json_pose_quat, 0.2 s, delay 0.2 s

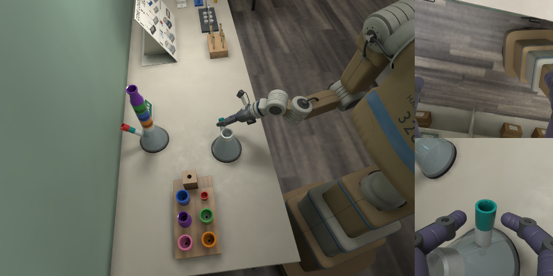R 381 -441 104, 62 -41 -67, -78 -46 -44, 37, tips 0 -27 146, 0 26 146. L 335 465 527, 0 0 -100, 0 -100 0, 126, tips 0 75 146, 0 -74 147. Base. Camera 594 71 888, -14 -51 -85, -94 34 -5
{"right": {"position": [0.381, -0.441, 0.104], "rotation": [0.008, -0.749, 0.522, -0.408], "gripper": 0.037, "thumb": [0.000, -0.027, 0.146], "index": [0.000, 0.026, 0.146]}, "left": {"position": [0.335, 0.465, 0.527], "rotation": [0.001, 1.000, 0.000, -0.001], "gripper": 0.126, "thumb": [0.000, 0.075, 0.146], "index": [0.000, -0.074, 0.147]}, "base": [0.000, 0.000, 0.000]}

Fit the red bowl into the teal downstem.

{"right": {"position": [0.364, -0.399, 0.161], "rotation": [0.004, -0.796, 0.439, -0.417], "gripper": 0.041, "thumb": [0.000, -0.029, 0.146], "index": [0.000, 0.029, 0.146]}, "left": {"position": [0.335, 0.464, 0.528]}}
